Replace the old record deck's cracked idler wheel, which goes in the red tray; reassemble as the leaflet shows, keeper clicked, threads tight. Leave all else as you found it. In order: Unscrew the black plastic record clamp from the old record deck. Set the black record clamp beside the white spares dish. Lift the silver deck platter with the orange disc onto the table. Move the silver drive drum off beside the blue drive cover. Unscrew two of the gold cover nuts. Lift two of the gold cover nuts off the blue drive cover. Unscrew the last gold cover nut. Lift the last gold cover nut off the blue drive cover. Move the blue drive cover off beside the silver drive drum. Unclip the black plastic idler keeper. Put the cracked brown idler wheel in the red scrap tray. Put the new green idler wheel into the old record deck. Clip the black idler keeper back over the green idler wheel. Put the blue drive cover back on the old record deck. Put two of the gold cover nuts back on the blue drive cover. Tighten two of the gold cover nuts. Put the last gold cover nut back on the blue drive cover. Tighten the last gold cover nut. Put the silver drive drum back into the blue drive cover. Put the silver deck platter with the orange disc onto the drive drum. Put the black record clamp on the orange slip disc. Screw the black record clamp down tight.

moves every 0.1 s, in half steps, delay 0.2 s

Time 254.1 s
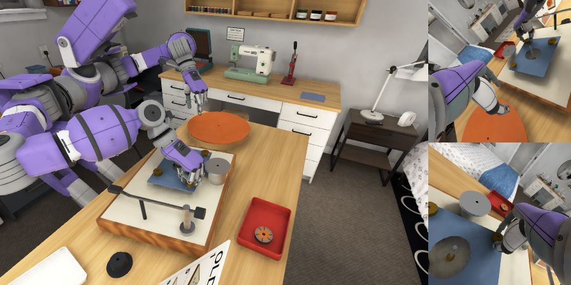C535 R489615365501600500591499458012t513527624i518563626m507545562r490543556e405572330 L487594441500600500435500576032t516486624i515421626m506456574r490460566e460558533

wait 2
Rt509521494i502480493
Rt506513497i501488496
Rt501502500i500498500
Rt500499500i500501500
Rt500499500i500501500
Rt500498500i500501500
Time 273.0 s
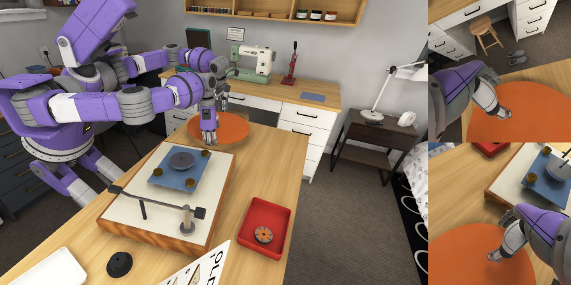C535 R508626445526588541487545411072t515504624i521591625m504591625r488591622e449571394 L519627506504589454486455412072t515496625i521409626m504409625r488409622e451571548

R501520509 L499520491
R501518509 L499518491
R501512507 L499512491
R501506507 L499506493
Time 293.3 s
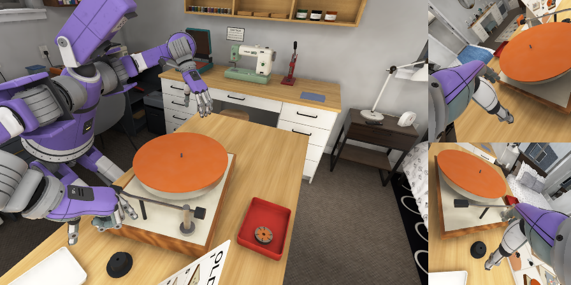C535 R450604318500600500586500550072t515488623i515606623m506544575r490540567e363575323 L487594441500600500435500576090t515506625i521401626m504400625r487400622e460558533

R500526500t500512501i500488502
R500554500t500515501i500489501
R500578500t500513500i500489500
R500592500t500512500i500489500
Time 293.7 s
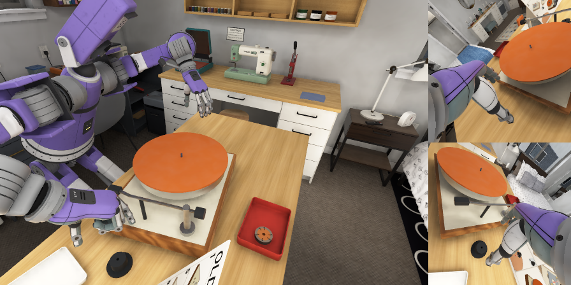C535 R450609318500600500586500550054t515500624i515594626m506544574r490540566e362575323 L487594441500600500435500576090t515506625i521401626m504400625r487400622e460558533

R498586499t500506500i500490500
R498566499t500505500i500496500
R498538499t500503500i500498500
R500514500t500517498i501485498m500500498r500500498
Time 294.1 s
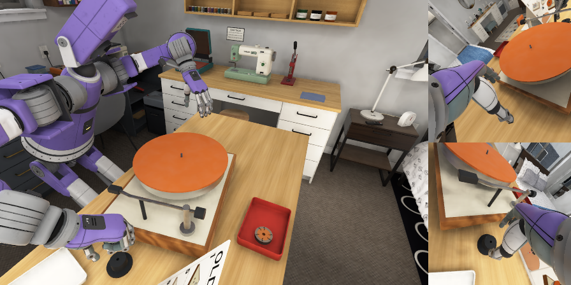C535 R449627318500600500586500550038t515510624i515583626m506544574r490540566e360578323 L487594441500600500435500576090t515506625i521401626m504400625r487400622e460558533

Rt499500500i500499500m500500501r500499500
Rt500497500m500500501r500500501
Rr500500501
hold
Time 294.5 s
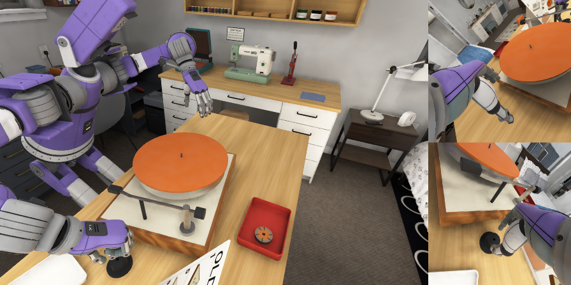C535 R449628318500600500586500550031t515515624i515579625m506543574r490540566e360578323 L487594441500600500435500576090t515506625i521401626m504400625r487400622e460558533

R500506500
R502522501
R502534501
R500534500
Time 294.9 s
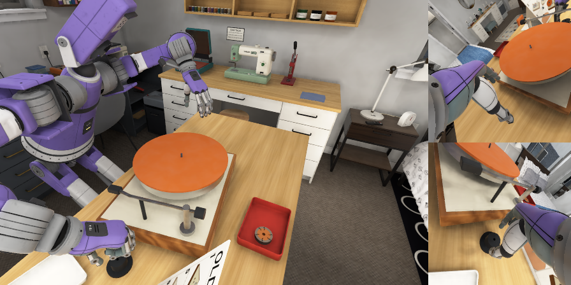C535 R450630318500600500586500550035t515512624i515581626m506544574r490540566e360578323 L487594441500600500435500576090t515506625i521401626m504400625r487400622e460558533

R500528500
hold
R500504500
hold
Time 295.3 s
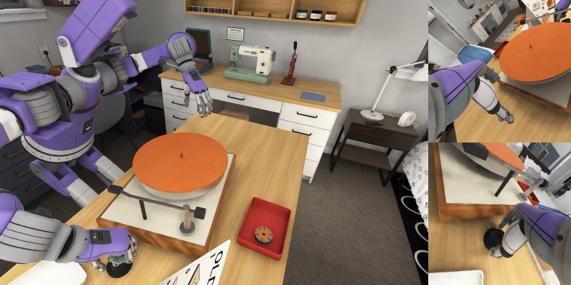C535 R450636318500600500586500550035t515512624i515581626m506544574r490540566e361579323 L487594441500600500435500576090t515506625i521401626m504400625r487400622e460558533

hold
Rt500505500i500496500
Rt500506500i500495500
Ri500495500
Rt500504500i500495500
Rt500503500i500495500
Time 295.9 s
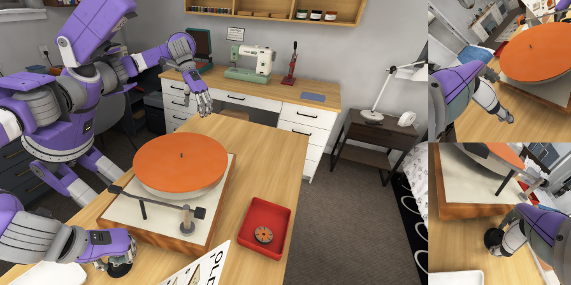C535 R450636318500600500586500550028t515517624i515577626m506544574r490540566e361579323 L487594441500600500435500576090t515506625i521401626m504400625r487400622e460558533

Rt500503500i500494500
Rt500503500i500494500
Rt500504500i500494500
Ri500494500
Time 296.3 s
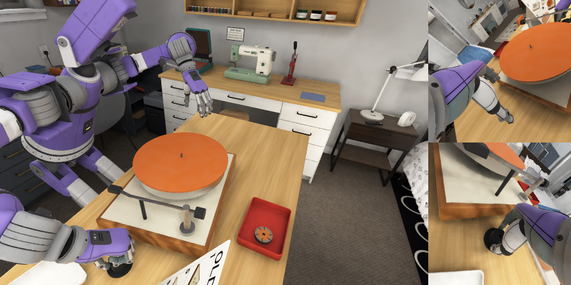C535 R450636318500600500586500550021t516521624i515571626m506544574r490540566e360579323 L487594441500600500435500576090t515506625i521401626m504400625r487400622e460558533

Rt500501500i500497499
Rt500506499i501492498m500500498r500500498
Rt500512497i501488496m500500497r500500497
R500492500t501515497i502486496m500500497r500500497
R500464500t501515496i502486496m500500497r500500497
R500432500t501515497m500500497r500500497
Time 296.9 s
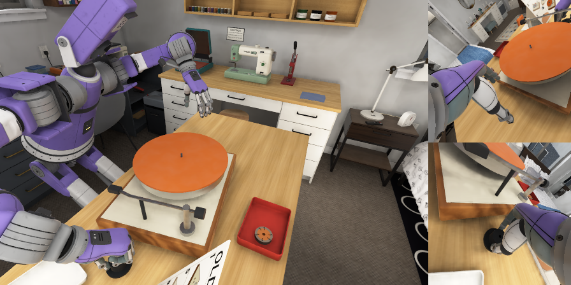C535 R450636318500600500586500550018t515522624i515567625m506544572r490540564e360578323 L487594441500600500435500576090t515506625i521401626m504400625r487400622e460558533

R500408500m500500497r500500497
R501394503m500500497r500500497
R502392505
R507398514500496500500m500500497r500501497
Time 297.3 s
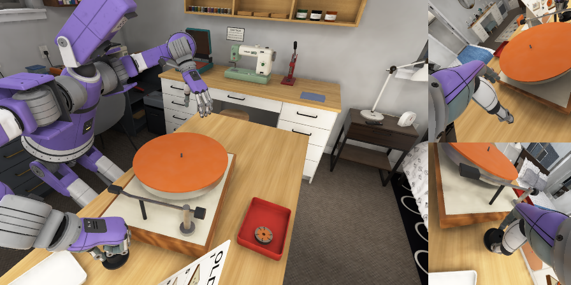C535 R450620318500600500586500550018t515522624i516567625m506544568r490540560e360577323 L487594441500600500435500576090t515506625i521401626m504400625r487400622e460558533

R517410537500492500500
R527428561500488500500m500500497
R536458581500486500500m500501498r500501499
R542482593500484500500e543486500
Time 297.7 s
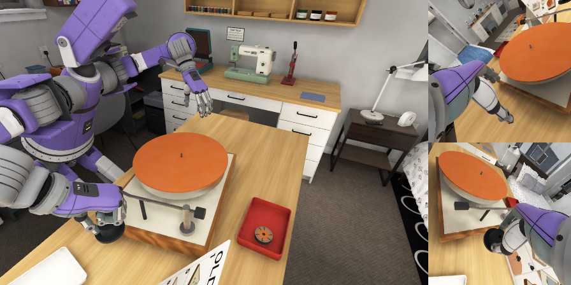C535 R452600324500600500584500554018t515522624i516567625m506544565r490541557e366574322 L487594441500600500435500576090t515506625i521401626m504400625r487400622e460558533

R545496598502482501500e549484502
R545498602502482501500e557486504
R545500602500482500500m500500499r500501499e558488506
R546500600500482500500e565488509 L500498500
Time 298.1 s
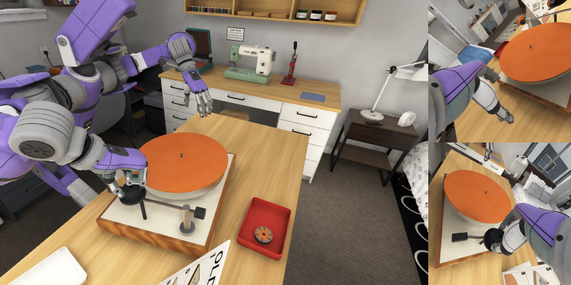C535 R461596343500600500577500564019t515522624i516567625m506545563r490542556e377571323 L487594441500600500435500576090t515506625i521401626m504400625r487400622e460558533

R546500600501480498500e570488513
R545500602501480498500e569486517
R545500602501482498500e573484523
R543500597502484501500
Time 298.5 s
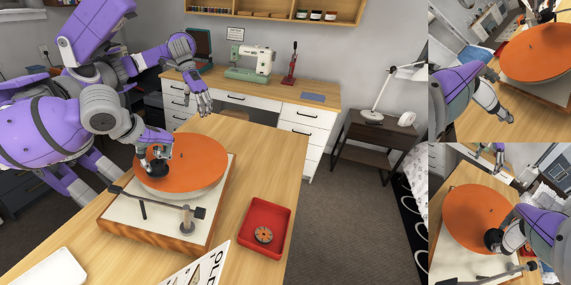C535 R471596365500600499567500574019t515522624i516567625m506545563r490543555e392568325 L487594441500600500435500576090t515506625i521401626m504400625r487400622e460558533

R536502581502486501500
R527506561501488498500
R515518532
R504526512
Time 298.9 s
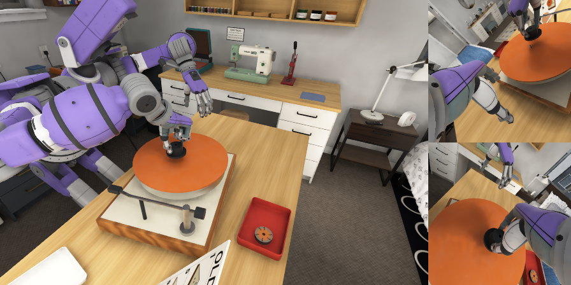C535 R479596385499600500558500581019t515522624i516567625m506545563r490543555e405566331 L487594441500600500435500576090t515506625i521401626m504400625r487400622e460558533

R499518502
hold
hold
hold
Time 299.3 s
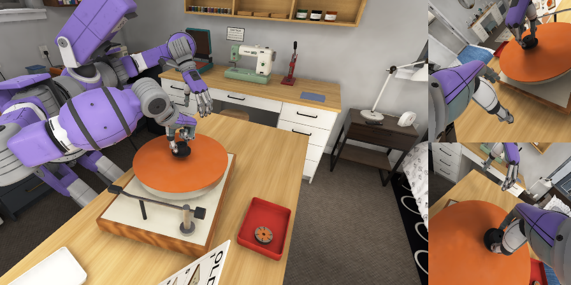C535 R480600388500600500557500582019t515522624i516567625m506545563r490543555e406568331 L487594441500600500435500576090t515506625i521401626m504400625r487400622e460558533

hold
R499502497
R499506497
R498508499
R500510500
R500512500
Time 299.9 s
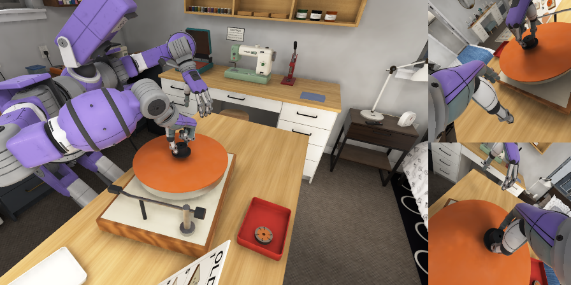C535 R480601387500600500557500582019t515522624i516567625m506545563r490543555e406568331 L487594441500600500435500576090t515506625i521401626m504400625r487400622e460558533

R500512500
R500512500
R500508500
R500504500
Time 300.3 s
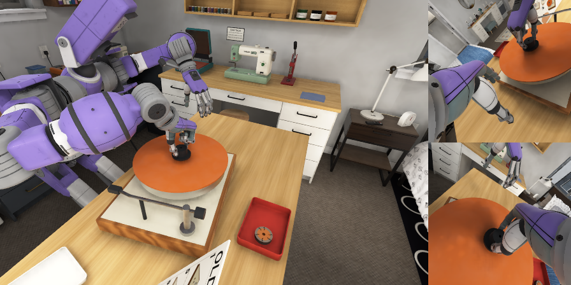C535 R480603387500600500557500582019t515522624i516567625m506545563r490543555e406569331 L487594441500600500435500576090t515506625i521401626m504400625r487400622e460558533

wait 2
Rt501508498i501492498
Rt500501500i500499500
Rt500499500i500501500
Rt500498500i500501500
R500502500t500498500i500502500
Rt500497500i500502500
Rt500493500i500509500m500499504r500499503
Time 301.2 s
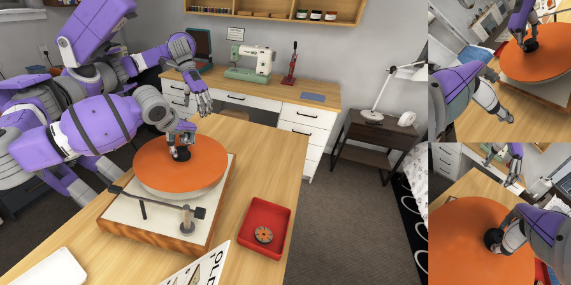C535 R480604387500600500557500582022t515520624i515570625m506545563r490543555e406570331 L487594441500600500435500576090t515506625i521401626m504400625r487400622e460558533

Rt500492500i500510500m500499506r500497506
Rm500500506r500497507
Rm500500506r500499506
Rm500500506r500500504
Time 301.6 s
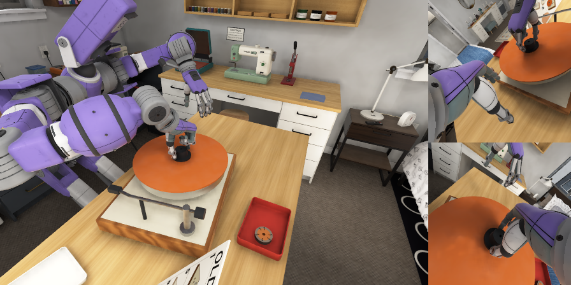C535 R480604387500600500557500582034t515513624i515580625m506544568r490540561e406570330 L487594441500600500435500576090t515506625i521401626m504400625r487400622e460558533

Rr500500503
R496496494
R486490481e481494493
R485488472t500501500e480492492
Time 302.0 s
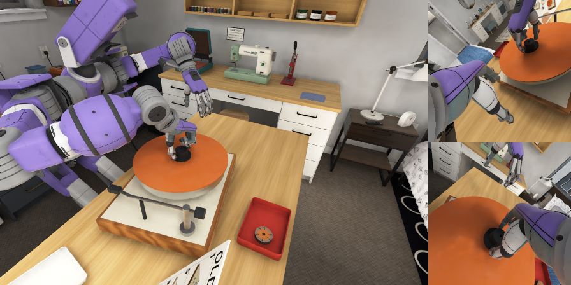C535 R480604387500600500557500582035t515512624i515581625m506544574r490540565e405570330 L487594441500600500435500576090t515506625i521401626m504400625r487400622e460558533

R499492471
R509498471499500502500
R508500469i499494500
R498500469i500491500
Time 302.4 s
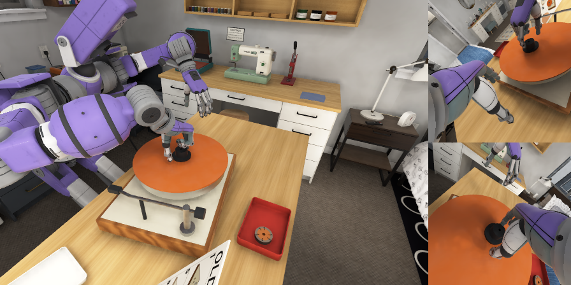C535 R479602382500600500557500582038t515512624i515588625m506544574r490540566e403569329 L487594441500600500435500576090t515506625i521401626m504400625r487400622e460558533

R485500472i500490500
R476500479i502488500
R467500491i503488500
R464500505i504488500
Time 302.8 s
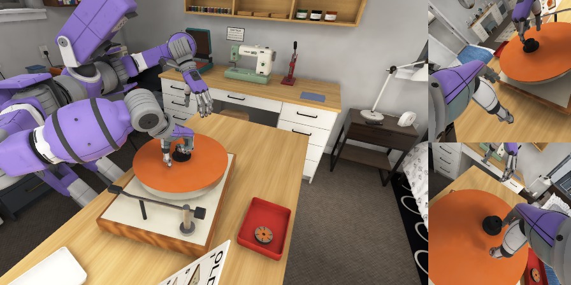C535 R478602375500600500558500582037t515513624i512586625m506544574r490540566e400570328 L487594441500600500435500576090t515506625i521401626m504400625r487400622e460558533

R465502518
R476502523i502501500
R484502524i501504500
R493502527i500506501
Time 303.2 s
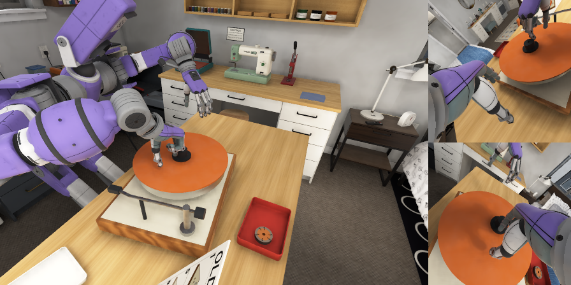C535 R472602377500600500557500582030t515513624i516572625m506544574r490540566e395570326 L486594441500600500435500576090t515506625i521401626m504400625r487400622e460558533

R503500529i500508501
R515500528i499510501
R524500521i499510501e524490510 Le499500502
R531502508i498509500
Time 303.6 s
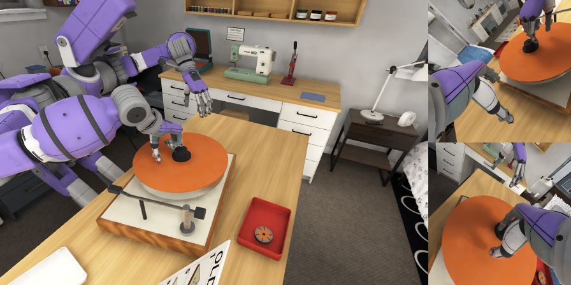C535 R471602383499600500557501582032t515513624i517576625m506544574r490540566e398570327 L486594441500600500435500576090t515506625i521401626m504400625r487400622e460558533

R534500496i498507500
R529502486
R523500479i498500500
R517500474i498497500
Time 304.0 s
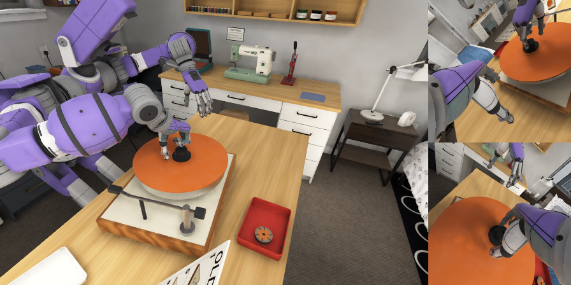C535 R477602384499600500556501583038t515513624i516587626m506544574r490540566e402569329 L487594441500600500435500576090t515506625i521401626m504400625r487400622e460558533

R508500471i498494500
R497500471i499493500
R486500475i501491500
R476500479i502490500
